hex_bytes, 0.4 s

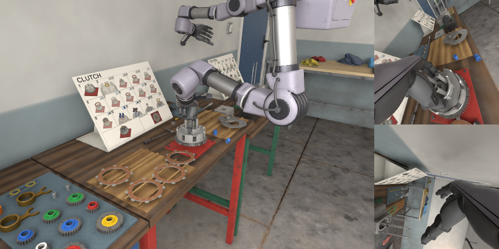R 137 154 1554, 89 45 12, -5 -16 99, 96, tips 15 -12 123, 26 105 124, 5 106 125, -16 106 122, -40 102 103. L 23 405 911, -1 100 -1, -13 -1 -99, 61, tips 15 -8 125, 24 -82 125, 5 -85 125, -12 -43 55, -28 -40 51. Base. Camera 492, 1 40 92, 100 -2 0

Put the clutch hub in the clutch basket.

8008008008008008000008008008008008008008008008008008008008008008008037FF86E80080080084A800800800800800800800800800800800800800800800800800800
